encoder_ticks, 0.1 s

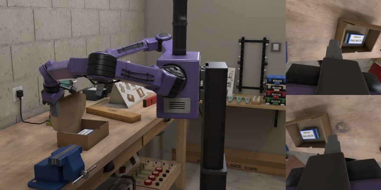R joints 143 65 34 116 -50 -65 66, 493 -257 1075, 23 30 -93, -17 -92 -34, 0. L joints 115 45 62 93 -40 -72 49, 565 159 1076, 11 -36 -93, -16 -93 34, 0. Torso joints 823. Base. Camera -48 1581 1487, 16 -96 -22, -99 -16 0
3680,2789,2437,3364,1484,1303,2794,0,3356,2564,2751,3105,1594,1231,2607,0,823,0,0,2048

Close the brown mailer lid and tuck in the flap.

3603,2718,2477,3257,1569,1301,2713,0,3318,2489,2763,2987,1652,1189,2574,0,823,0,0,2048
